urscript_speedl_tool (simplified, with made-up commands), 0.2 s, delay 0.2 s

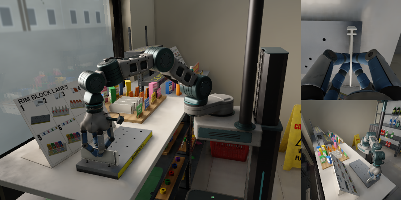R -203 440 760, -1 100 -1, -90 -1 -43, 3, tips 0 -11 156, 12 0 156, 0 11 156, -11 0 156. Base. Camera 1395, -1 31 95, 100 4 0

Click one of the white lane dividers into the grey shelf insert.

speedl(in_tool([0.000, -0.001, 0.024, 0.00, 0.00, 0.00]), a=5)
rq_move(255)
set_thumb([0.000, 0.000, 0.000])
set_index([0.000, 0.000, 0.000])
set_middle([0.000, 0.000, 0.000])
set_ring([0.000, 0.000, 0.000])
set_base([0.000, 0.000, 0.00])
